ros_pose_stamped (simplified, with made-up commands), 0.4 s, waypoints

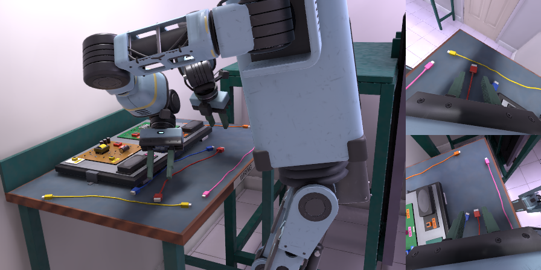R 216 -158 916, -12 -48 -87, -97 26 -1, 38. L 298 145 871, -15 68 -71, 98 21 0, 38. Base. Camera -98 1046 1307, 28 -90 -32, -96 -28 -4
right_pose: {position: {x: 0.2164, y: -0.1584, z: 0.9160}, orientation: {x: 0.587, y: -0.767, z: 0.161, w: 0.202}}
right_gripper: {position: 0.0382}
left_pose: {position: {x: 0.2979, y: 0.1451, z: 0.8709}, orientation: {x: -0.581, y: -0.721, z: -0.238, w: 0.294}}
left_gripper: {position: 0.0383}
base: {forward: 0.0000, left: 0.0000, turn_left: 0.000}

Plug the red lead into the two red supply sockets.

right_pose: {position: {x: 0.2166, y: -0.1593, z: 0.9143}, orientation: {x: 0.586, y: -0.768, z: 0.163, w: 0.202}}
left_pose: {position: {x: 0.2904, y: 0.1781, z: 0.8362}, orientation: {x: -0.579, y: -0.720, z: -0.241, w: 0.298}}
base: {forward: 0.0001, left: 0.0000, turn_left: 0.000}
